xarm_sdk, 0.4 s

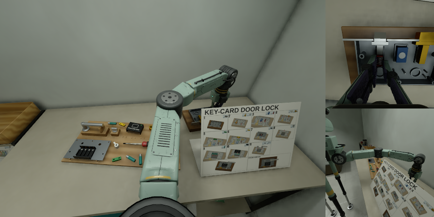R 770 -377 822, 0 0 -100, -10 100 0, 12. Base. Camera 239 -9 1348, 74 -8 -66, -10 -99 0
arm.set_servo_cartesian([770.5, -377.3, 822.5, -179.8, -0.1, -174.4])
arm.set_gripper_position(83)
base.move(0.0, 0.0, 0.0)

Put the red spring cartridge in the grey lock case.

arm.set_servo_cartesian([770.4, -377.4, 815.9, -179.8, -0.1, -174.4])
arm.set_gripper_position(1)
base.move(0.0, 0.2, 0.0)
